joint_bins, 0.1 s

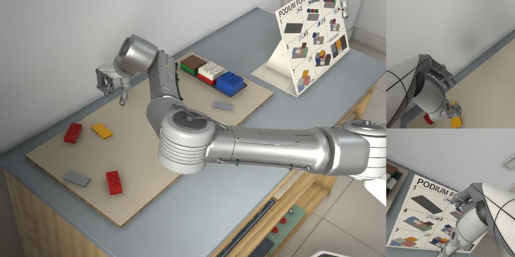R joints 83 60 -41 101 -109 99 -128, 610 -176 299, 0 0 -100, 100 0 0, 104, tips 9 -10 133, 25 112 135, 7 113 135, -11 113 131. L joints 66 84 -69 97 68 -55 52, 702 519 118, 0 -1 -100, -97 -24 1, 43, tips 14 -21 134, 25 -80 136, 7 -80 135, -11 -43 71. Torso joints 579. Base. Camera -295 985 979, 60 -45 -66, -54 -84 9

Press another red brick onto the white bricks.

128 128 128 128 128 128 128 255 128 128 128 128 128 128 128 128 128 128 128 128 127 126 128 117 125 124 137 105 128 128 128 128 128 128 128 128 128 128 128 128 128 128 128 128
